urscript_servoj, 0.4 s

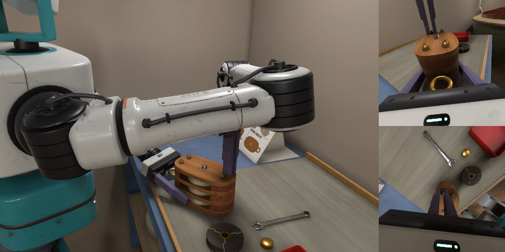R joints 101 34 -102 95 -81 83 134, 481 -148 131, 0 0 -100, -96 -28 0, 12. L joints 67 38 -111 101 -126 -11 8, 438 -59 34, 25 -92 -31, -97 -26 0, 98. Torso joints 389. Base. Camera -59 -652 552, 58 72 -38, 79 -62 1
servoj([1.7680, 0.5873, -1.7864, 1.6632, -1.4182, 1.4531, 2.3408]) # right
rq_move(231) # right
servoj([1.1737, 0.6695, -1.9365, 1.7597, -2.2021, -0.1970, 0.1357]) # left
rq_move(60) # left
set_torso([0.389])
set_base([0.000, 0.000, 0.0000])

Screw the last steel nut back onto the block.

servoj([1.7653, 0.5860, -1.7839, 1.6546, -1.4120, 1.4536, 2.3410]) # right
rq_move(203) # right
servoj([1.1655, 0.6713, -1.9266, 1.7611, -2.1964, -0.1904, 0.1329]) # left
rq_move(79) # left
